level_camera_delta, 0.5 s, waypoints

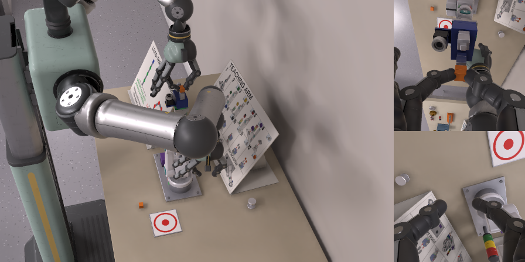R 67 1232 1045, -1 100 0, -100 -1 -3, 31, tips 0 -25 145, 23 98 133, 0 24 147, -23 101 131. L -18 952 1135, 4 97 -22, 96 3 27, 8, tips 0 15 143, 23 -78 145, 0 -11 144, -23 -88 141. Base. Camera 1432, 2 71 71, 100 -3 0

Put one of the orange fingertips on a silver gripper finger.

R500500500500500500501t500500499i500504496m500500500r500503497 L499505500500500500492t500470483i500500500m500544465r500499499 B500500500
